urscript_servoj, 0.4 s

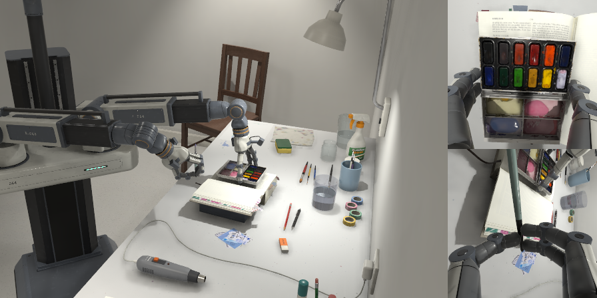R joints -44 97 154 34 -65 -27, 460 403 158, 0 71 -70, 41 64 65, 0, tips 0 -11 129, 12 6 130, -12 7 131. L joints 55 97 112 2 -85 76, 388 639 87, 14 14 -98, 65 -76 -2, 121, tips 0 74 146, 12 -64 147, -12 -64 147. Torso joints 506. Camera 1662 -118 872, -80 41 -43, 44 90 3
servoj([-0.7720, 1.6843, 0.154, 0.5951, -1.1427, -0.4722]) # right
rq_move(255) # right
set_thumb([0.000, -0.011, 0.129]) # right
set_index([0.012, 0.006, 0.130]) # right
set_middle([-0.012, 0.007, 0.131]) # right
servoj([0.9575, 1.6879, 0.112, 0.0298, -1.4880, 1.3209]) # left
rq_move(10) # left
set_thumb([0.000, 0.074, 0.146]) # left
set_index([0.012, -0.064, 0.147]) # left
set_middle([-0.012, -0.064, 0.147]) # left
set_torso([0.506])

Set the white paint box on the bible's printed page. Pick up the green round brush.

set_thumb([0.000, -0.005, 0.126]) # right
set_index([0.012, 0.002, 0.128]) # right
set_middle([-0.012, 0.002, 0.128]) # right
servoj([0.9605, 1.6747, 0.110, 0.0347, -1.4750, 1.3181]) # left
rq_move(40) # left
set_thumb([0.000, 0.063, 0.149]) # left
set_index([0.012, -0.055, 0.149]) # left
set_middle([-0.012, -0.056, 0.149]) # left
